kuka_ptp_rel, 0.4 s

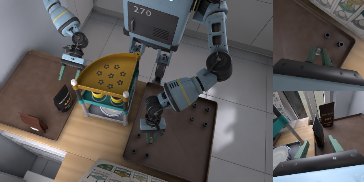R joints 78 63 -102 122 -6 -55 96, 506 -272 999, 90 8 -42, 9 -100 1, 66. L joints 94 24 -114 73 66 -62 87, 605 212 918, 39 20 -90, 43 -90 -1, 20. Torso joints 520. Base. Camera 912 201 1931, -46 -13 -88, -37 93 5

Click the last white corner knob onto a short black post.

R: PTP_REL {A1 -0.03, A2 -0.11, A3 -0.03, A4 -0.19, A5 0.05, A6 0.08, A7 0.01}
L: PTP_REL {A1 8.73, A2 4.33, A3 1.12, A4 13.97, A5 3.10, A6 -3.42, A7 -4.94}
L: GRIP(0.4)
